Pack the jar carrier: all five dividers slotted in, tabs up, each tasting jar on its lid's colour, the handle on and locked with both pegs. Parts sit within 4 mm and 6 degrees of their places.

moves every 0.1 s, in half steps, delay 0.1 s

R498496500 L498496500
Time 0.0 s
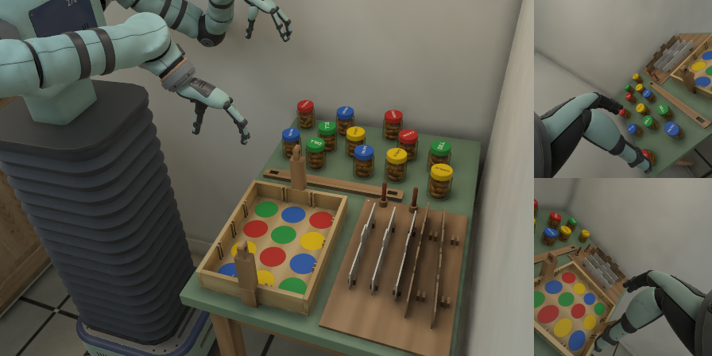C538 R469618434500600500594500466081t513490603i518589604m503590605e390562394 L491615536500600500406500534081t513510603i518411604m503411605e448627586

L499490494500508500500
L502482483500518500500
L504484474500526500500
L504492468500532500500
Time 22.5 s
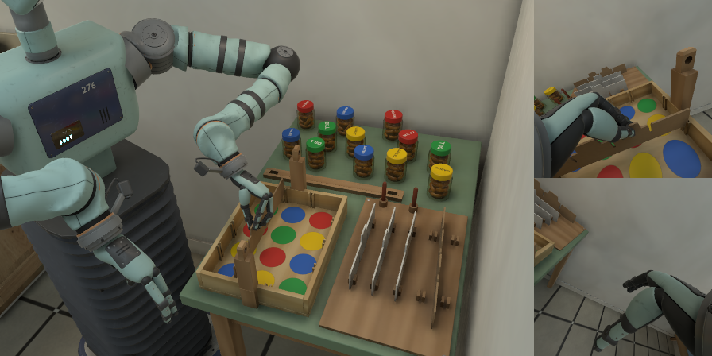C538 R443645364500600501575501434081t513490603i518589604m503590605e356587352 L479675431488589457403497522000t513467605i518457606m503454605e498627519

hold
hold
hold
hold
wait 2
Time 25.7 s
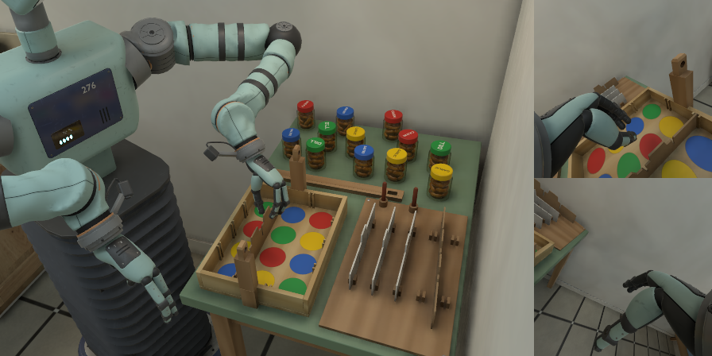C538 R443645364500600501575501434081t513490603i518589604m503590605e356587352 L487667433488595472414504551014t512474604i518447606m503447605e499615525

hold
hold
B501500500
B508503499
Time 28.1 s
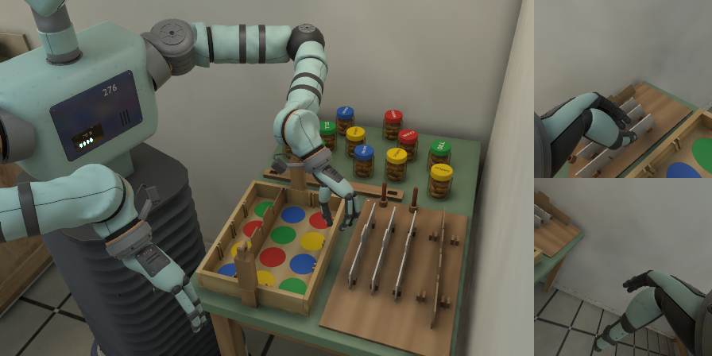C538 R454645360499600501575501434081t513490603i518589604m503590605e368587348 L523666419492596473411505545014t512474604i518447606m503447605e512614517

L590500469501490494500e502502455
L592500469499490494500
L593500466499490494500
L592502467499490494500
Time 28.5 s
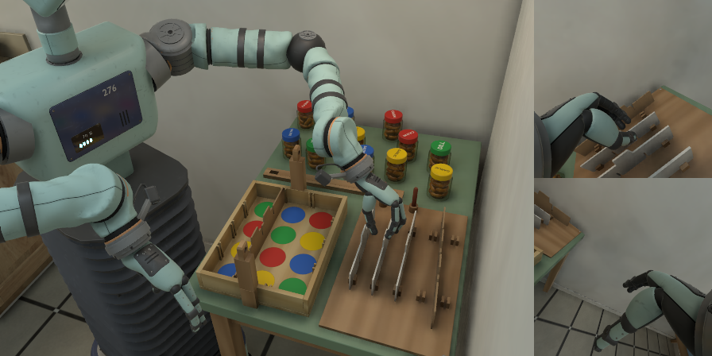C538 R454645360500600500575501434081t513490603i518589604m503590605e368587348 L544667412497596473408508538014t512474604i518447606m503447605e513615508

L588502470501490494500
L584502472501490494500
L573504474499492496500
L542514484499494496500
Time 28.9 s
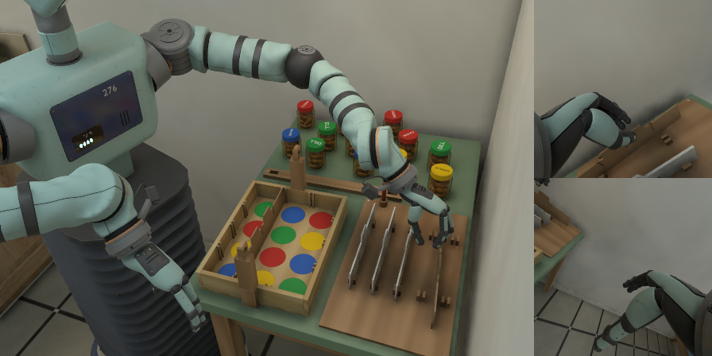C538 R454645360500600500575501434081t513490603i518589604m503590605e367587348 L564669405501596474406510532014t512474604i518447606m503447605e511617494

L513520495
L500512502
hold
hold
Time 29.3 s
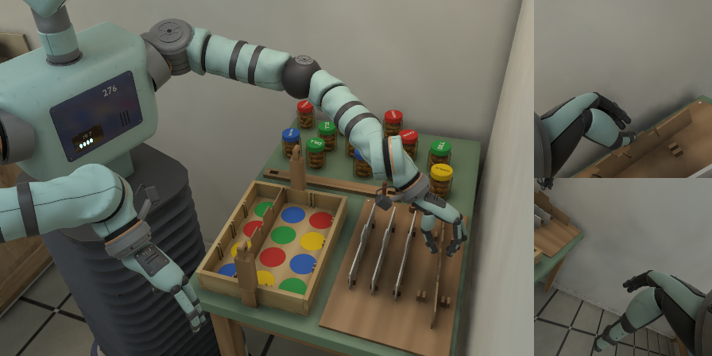C538 R454645360500600501575501434081t513490603i518589604m503590605e367587348 L568672404503596474405511530014t512474604i518447606m503447605e508620488

hold
hold
L498522500
L500542500500500498500
L500538502
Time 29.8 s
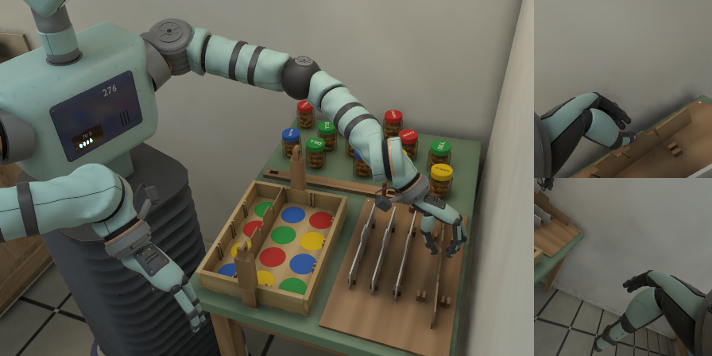C538 R454645360500600501575501434081t513490603i518589604m503590605e367587348 L568674404503596473405511530014t512474604i518447606m503447605e508621487

L496526503t500497500i500505500m500503500
L496514503t500495500i500507500m500505500
L496506503i500507499m500505500
Lt500495500i500508499m500506500
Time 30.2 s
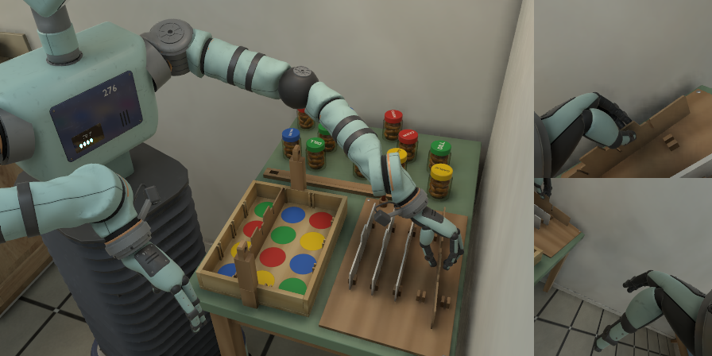C538 R454645360500600501575501434081t513490603i518589604m503590605e367587348 L568681403504596473405512530009t513472605i518451606m503450606e506625485

Lt500495500m500506500
Lt500497500i500503500m500505500
Lt500496498i499503498m500500499
Lt501492496i499505497m501501498
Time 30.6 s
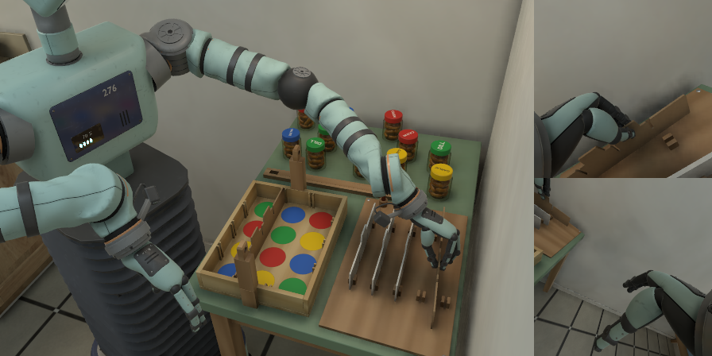C538 R454645360500600501575501434081t513490603i518589604m503590605e367587348 L568682404504596473405512530000t513469605i518456606m503456606e506625485

Lt501488496i499507497m501502498
Lt501489496
hold
Lt501491497
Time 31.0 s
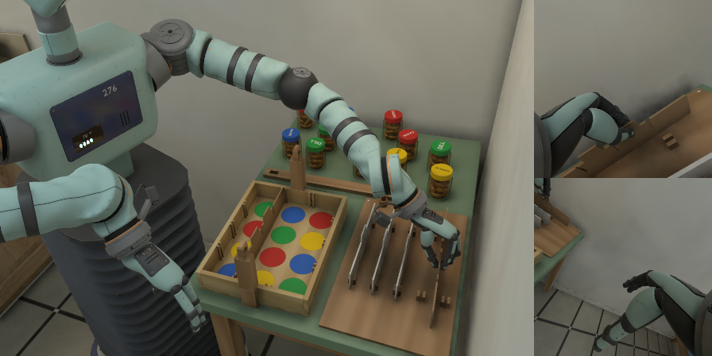C538 R454645360500600501575501434081t513490603i518589604m503590605e367587348 L568682403504596473405512530000t512467604i517456605m504455605e506625485

hold
hold
L496496503
hold
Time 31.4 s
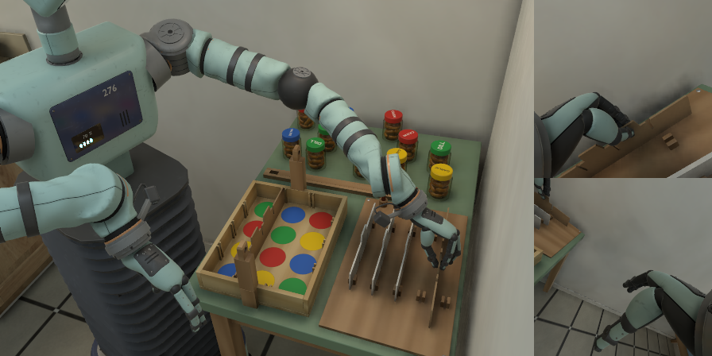C538 R454645360500600501575501434081t513490603i518589604m503590605e367587348 L568682404504596473405512530000t512467604i517456605m504455605e506625485

hold
L496464503e506478501
L496430503
L487410506
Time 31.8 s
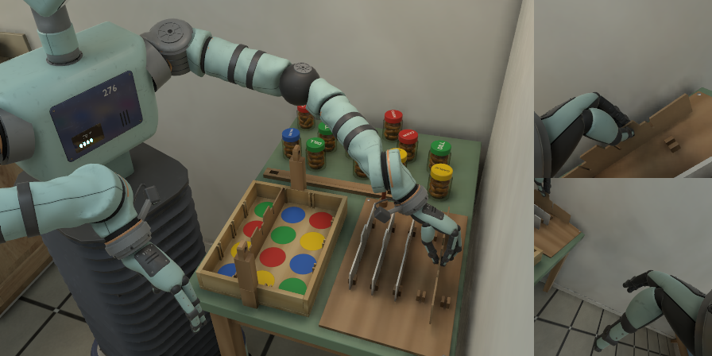C538 R454645360500600501575501434081t513490603i518589604m503590605e367587348 L568677404504596473405512530000t512467604i517456605m504455605e507623486

L475406509
L450420515502502500500
L423442522
L409462527502502502500e511472549
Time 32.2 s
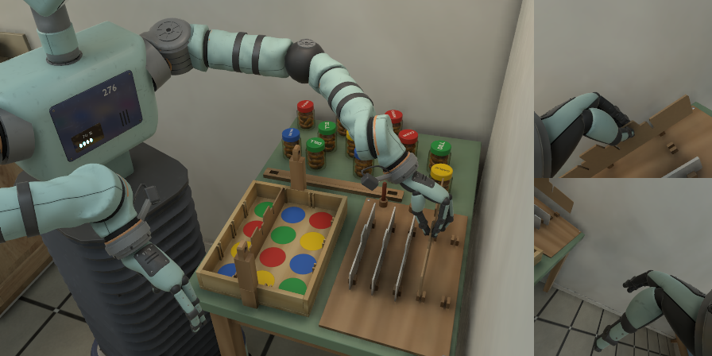C538 R454645360500600501575501434081t513490603i518589604m503590605e367587348 L560659406505596474406513531000t512467604i517457605m504455605e511614494

L403478528502502502500
L400488529504502501500
L400496529
L400498529504502499500
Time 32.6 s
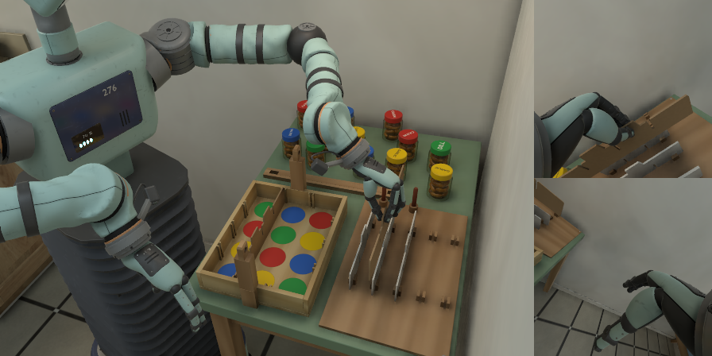C538 R454645360500600501575501434081t513490603i518589604m503590605e367587348 L539655412505597475406513532000t512467604i517457605m504455605e513609505

L400498529
L400500529504502501500e501492504
L400502529e499494492
L400504529504502501500e500496488
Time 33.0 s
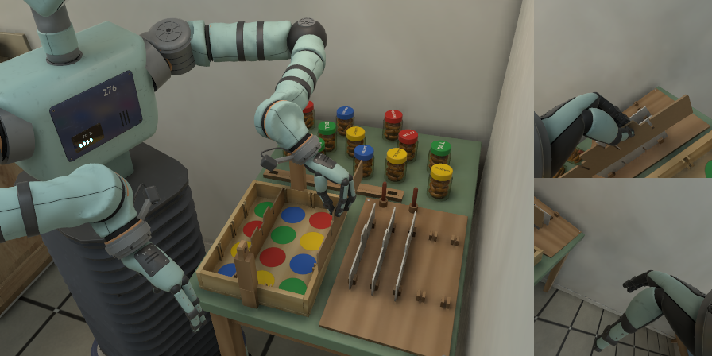C538 R454645360500600501575501434081t513490603i518589604m503590605e368587348 L517656418505597477407513533000t512467604i517457605m504455605e513608508

L403508528t502490497i500507497
L419522523
L440534515502500502500
L465538508
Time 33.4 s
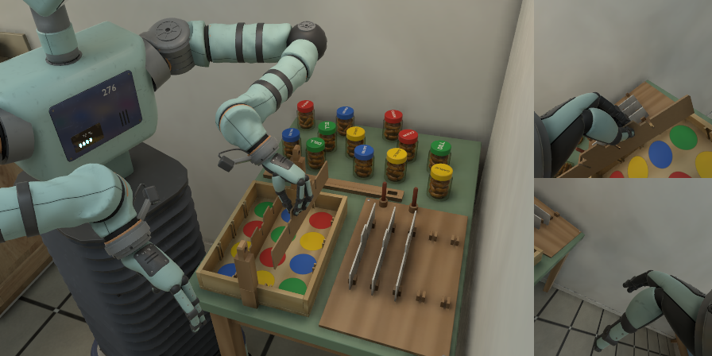C538 R454645360500600501575501434081t513490603i518589604m503590605e368587348 L499660424505598478407512534000t513467604i518457605m504455605e513608505

L487530505502500500500
L496516503
hold
hold
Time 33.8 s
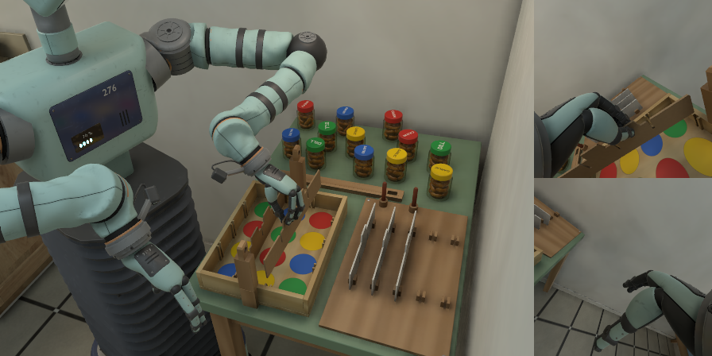C538 R454645360500600501575501434081t513490603i518589604m503590605e368587348 L496665424505598480407512534000t513467604i518457605m504455605e512613503

hold
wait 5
L500498500
hold
hold
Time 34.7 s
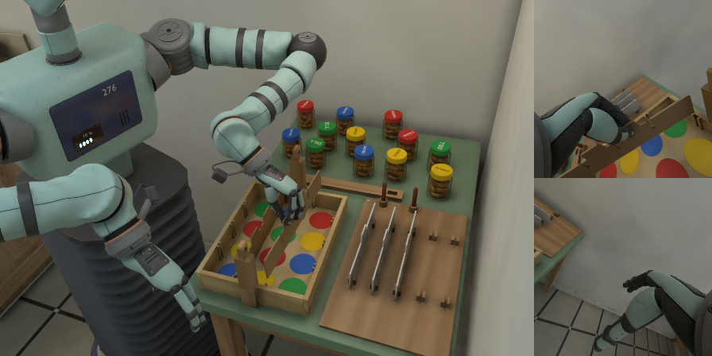C538 R454645360500600501575501434081t513490603i518589604m503590605e368587348 L496665424505598480407512534000t513467604i518457605m504455605e512613503

L498496502
hold
L496498503
L492504501504492501500
L488510502507484505500
L490508502505488503500t503490496
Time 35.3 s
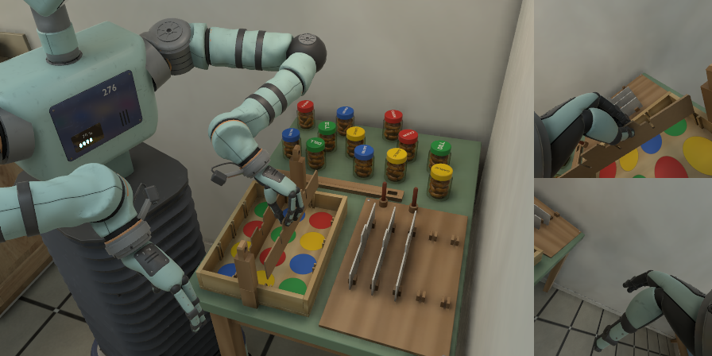C538 R454645360500600500575501434081t513490603i518589604m503590605e368587348 L495666424505598482405510530000t513467604i518457605m504455605e512613502

L494502501
L498508500
L498516500502500500500
L495512497
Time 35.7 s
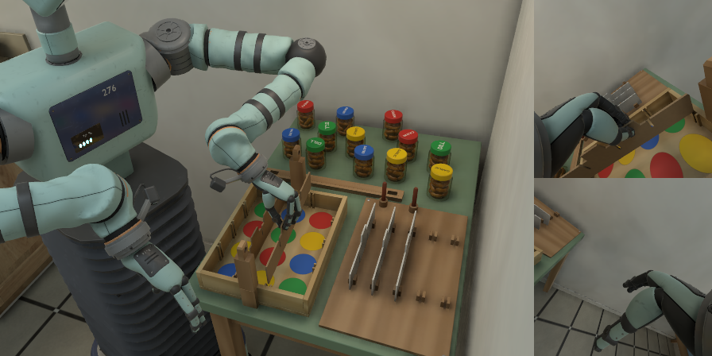C538 R454645360500600501575501434081t513490603i518589604m503590605e368587348 L495669424504599484404509527000t513467604i518457605m504455605e512615499

L494506491
L497506496496500501500
L499508504491500504500
L499514508489500504500
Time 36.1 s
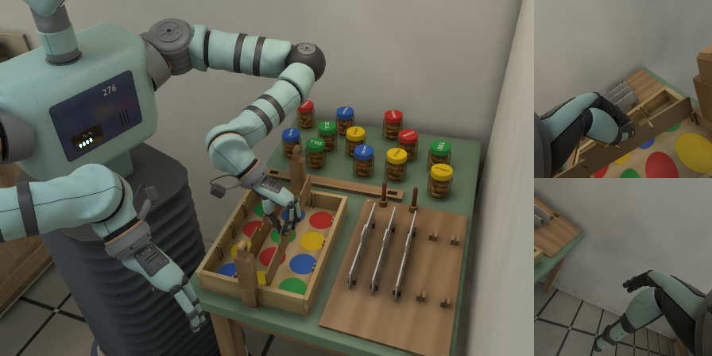C538 R454645360500600501575501434081t513490603i518589604m503590605e368587348 L494672423504598482404509527000t513467604i518457605m504455605e511617498

L501518508489500504500
L501510504492500503500
hold
L498498500
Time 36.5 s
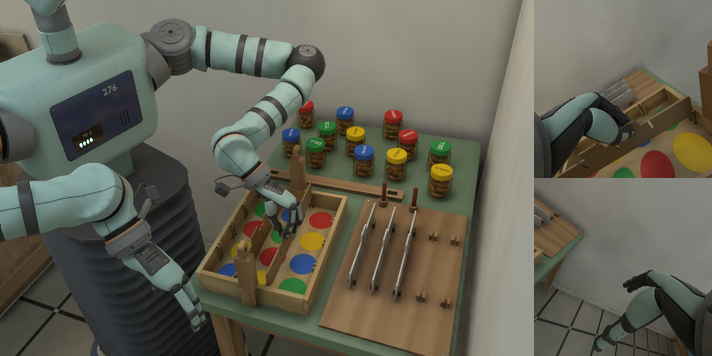C538 R454645360500600500575501434081t513490603i518589604m503590605e368587348 L495675424501597476404508526000t513467604i518457605m504455605e511620502

hold
hold
L498514500
L498530500
L498528500
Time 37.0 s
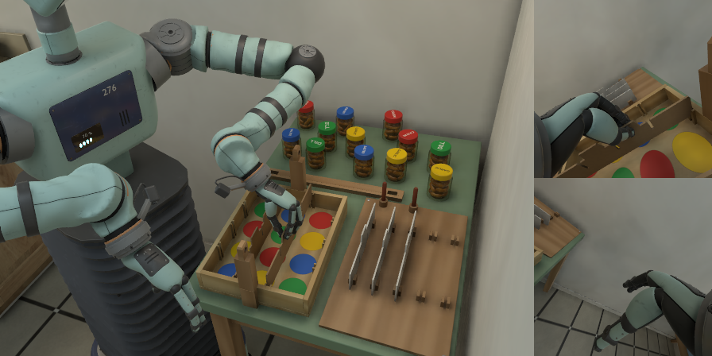C538 R454645360500600500575501434081t513490603i518589604m503590605e368587348 L495676424501597476404508526000t513467604i518457605m504455605e511621502

L498520500t502493498i499505498m500502499
L496512501t501498499i500502499m500501499
Lt500501500i500499500m500499500
L498498502t500501500i500499500
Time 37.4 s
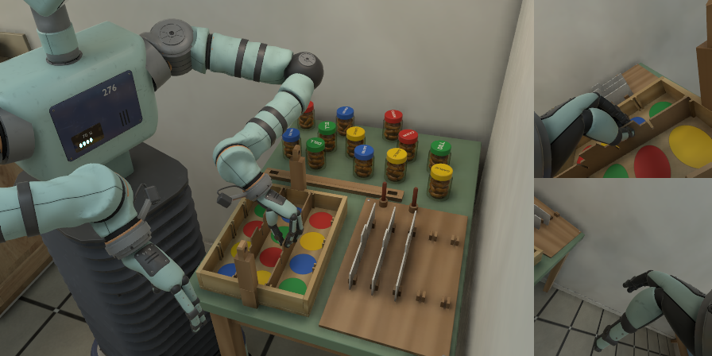C538 R454645360500600501575501434081t513490603i518589604m503590605e368587348 L494682424501597476404508526000t513468604i518456605m504455605e510625502

Lt500502500i500498500m500498500
Lt500502500i500498500m500497500
Lt500505500i500493500m500494500
Li500493500
Lt500503500
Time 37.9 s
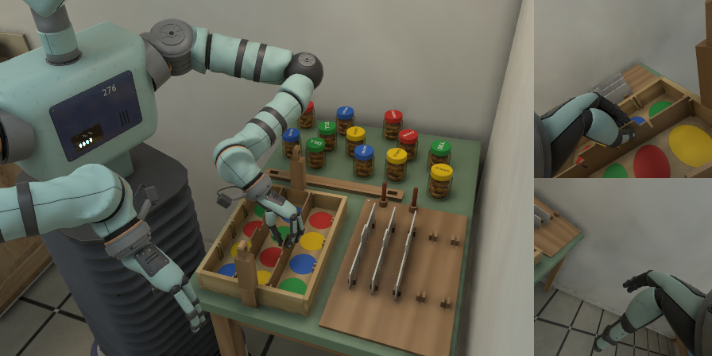C538 R454645360500600501575501434081t513490603i518589604m503590605e368587348 L494682424501597476404508526007t513471604i518453605m504451605e510625503

L498494500
L498470500e505478495
L502442502e508460499
L533440504506502497500
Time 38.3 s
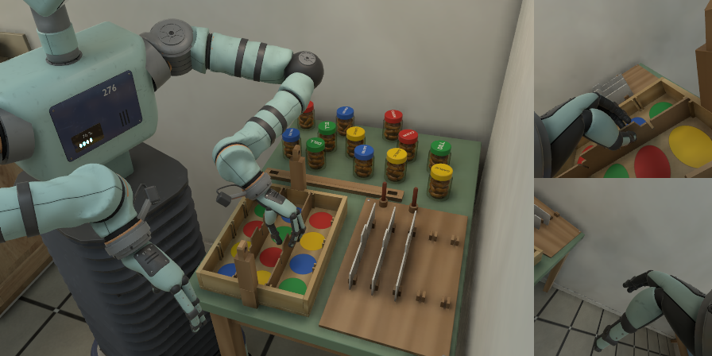C538 R454645360500600501575501434081t513490603i518589604m503590605e368587348 L494679424501597476404508526014t513474604i518447605m504448605e511623502

L566454506511504494500
L587472506513506492500
L595486509513508492500
L597492509513508492500
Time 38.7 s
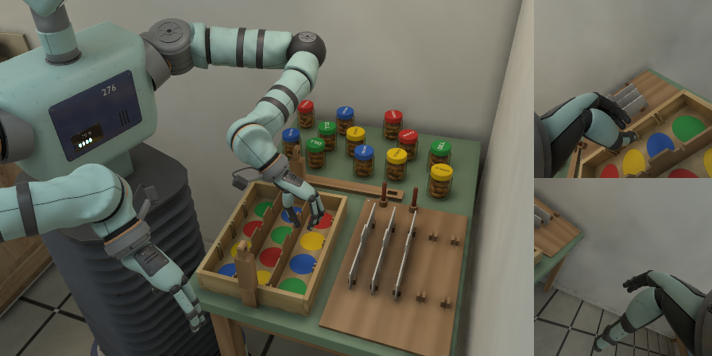C538 R454645360500600501575501434081t513490603i518589604m503590605e368587348 L507670425504598482405509530014t513474604i518447605m504447605e513614507

L595494507513506492500
L589496506513506492500
L579500508513506492500
L548510505507504495500
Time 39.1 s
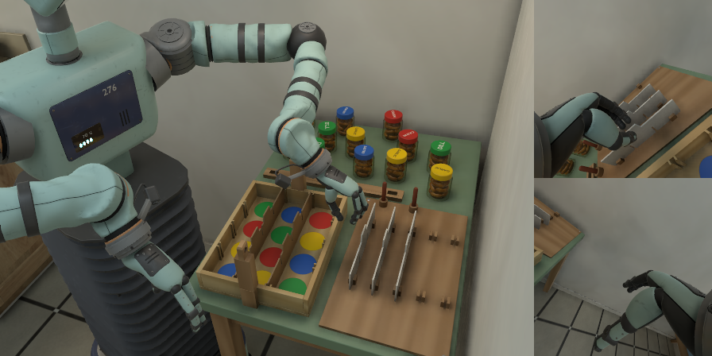C538 R454645360500600501575501434081t513490603i518589604m503590605e368587348 L529669427509599492407511536014t513474604i518447605m504447605e513611511

L515518503e499508496
L500514502e499504496
hold
hold
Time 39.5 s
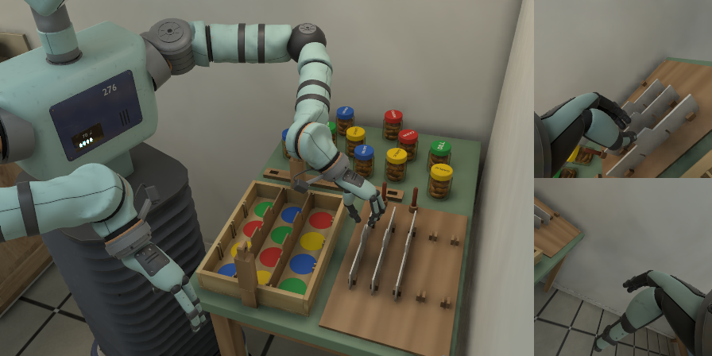C538 R454645360500600500575501434081t513490603i518589604m503590605e368587348 L535673428511599495408512538014t513474604i518447605m504447605e513611511

hold
hold
L496518499500500498500
L496538499
L496536501500500498500
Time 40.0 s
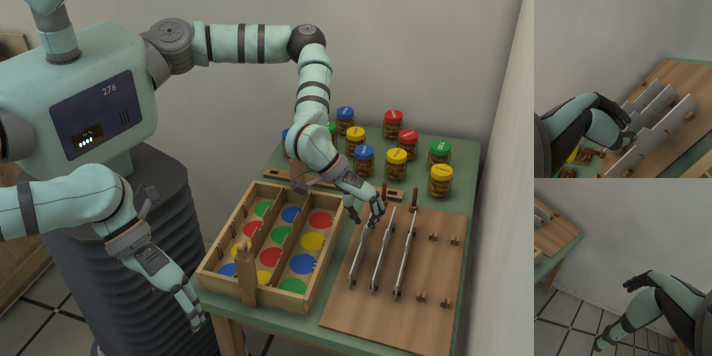C538 R454645360500600501575501434081t513490603i518589604m503590605e368587348 L535674427512599495408513538014t513474604i518447605m504447605e513612511

L496526501t500498500i499503500m500503500
L498516502t500496500i499505500m500505500
L498506500t500496500i500505500m500505500
Lt500496500i500505500m500505500
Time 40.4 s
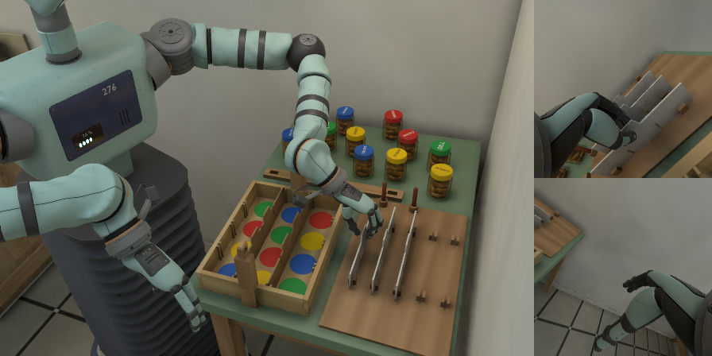C538 R454645360500600501575501434081t513490603i518589604m503590605e368587348 L535681427512599495408513538010t513472604i518450605m504450605e512617510

Lt500496500i500505500m500505500
L498496502t500496500i500506500m500505500
Lt500496500
Lt500497499i500503499m500501499
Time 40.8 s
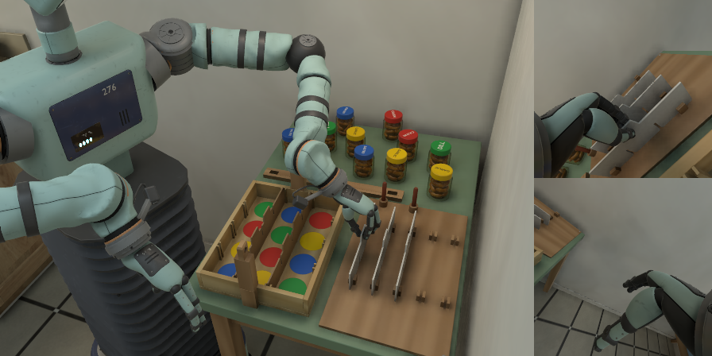C538 R454645360500600501575501434081t513490603i518589604m503590605e368587348 L535682427512599495408513538001t513469605i518455606m504455606e512617510

Lt501493497i499504498m500502498
Lt501489496i499506497m500503498
Lm500503498
L498490500t501489496i500507497m500504498
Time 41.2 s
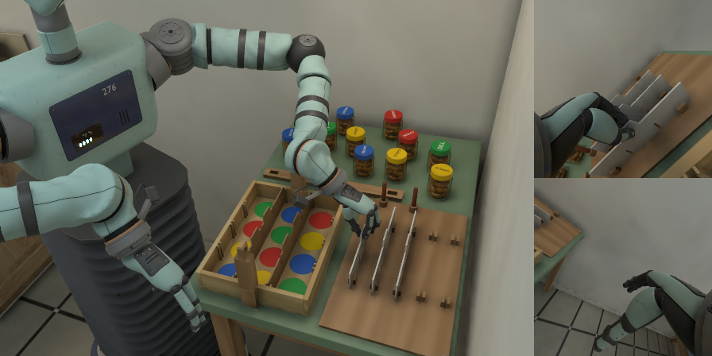C538 R454645360500600501575501434081t513490603i518589604m503590605e368587348 L535682427512599495408513538000t513468604i517456605m504456605e512617510

L498460500
L496430501500502500500
L486418501500510500500e504452511
L473418497500520500500
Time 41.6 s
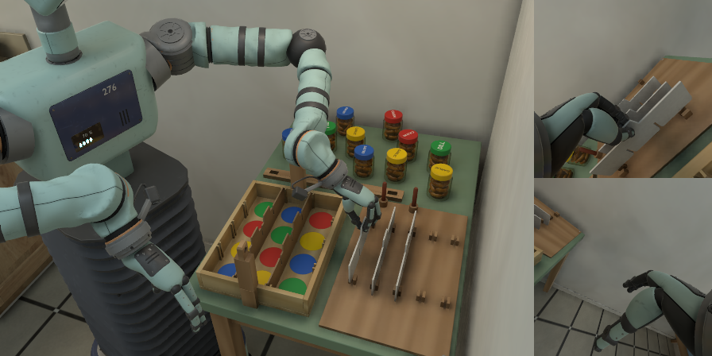C538 R454645360500600501575501434081t513490603i518589604m503590605e368587348 L535674427512599495409513538000t513467604i518456605m504456605e513613511

L465440496502530500500
L458464495502536500500
L455480496500538500500
L454486494500538500500
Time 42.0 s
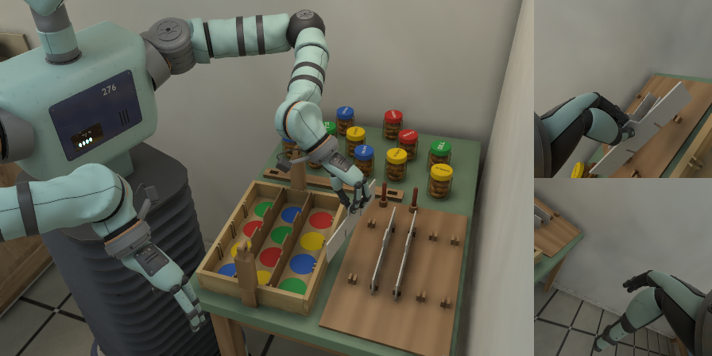C538 R454645360500600501575501434081t513490603i518589604m503590605e368587348 L528661426512599493419513557000t513467604i518456605m504456605e513605516

L454490494500538500500
L455492496500538500500
L455494496500538500500
L454496494500538500500
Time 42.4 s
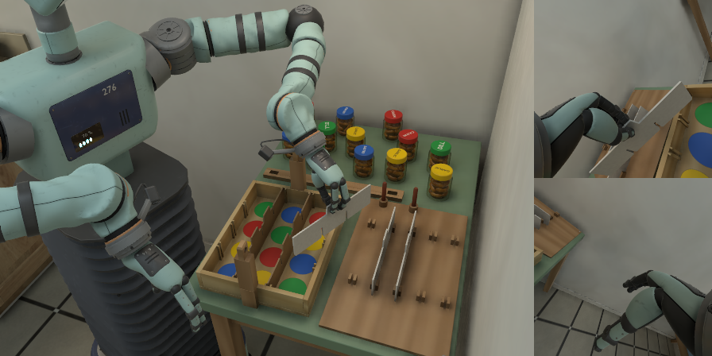C538 R454645360500600501575501434081t513490603i518589604m503590605e368587348 L518659425510599490439514578000t513467604i518456605m504456605e512604520

L454498494500536500500
L457498496502536500500
L457496496502538500500
L454496494500538500500e501490496
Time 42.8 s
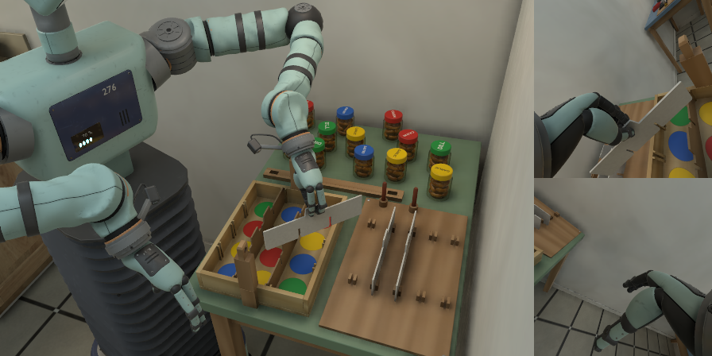C538 R454645360500600501575501434081t513490603i518589604m503590605e368587348 L508659423507599489464513592000t513467604i518456605m504456605e512603521

L454498494500538500500e501490492
L454498494500538500500
L454498494500538500500
L455500496502538500500
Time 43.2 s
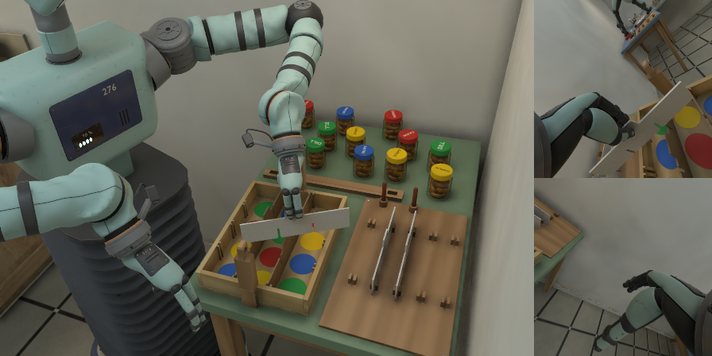C538 R454644360500600500575501434081t513490603i518589604m503590605e368587348 L498659422504599487493513599000t513467604i518456605m504456605e512601520

L457500496502538500500
L454502494500538500500
L454508494500536500500
L460514495500532500500
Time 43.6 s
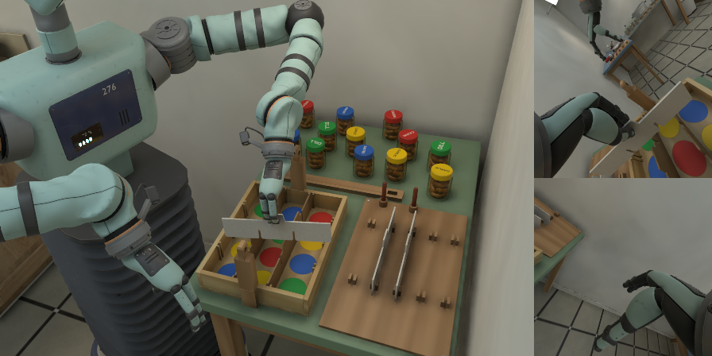C538 R454645360500600501575501434081t513490603i518589604m503590605e368587348 L488660420501599487521512597000t513467604i518456605m504456605e513600517

L475522498500520500500
L490526502
L496518503
hold
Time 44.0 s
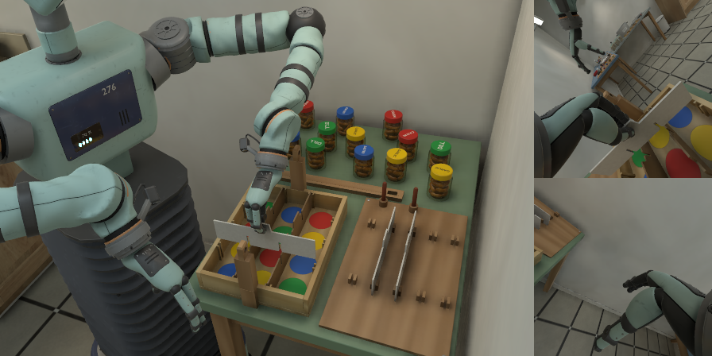C538 R454645360500600501575501434081t513490603i518589604m503590605e368587348 L483665419499599487536512592000t513467604i518456605m504456605e513603513

hold
hold
L498496500
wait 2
L498502502501500496500
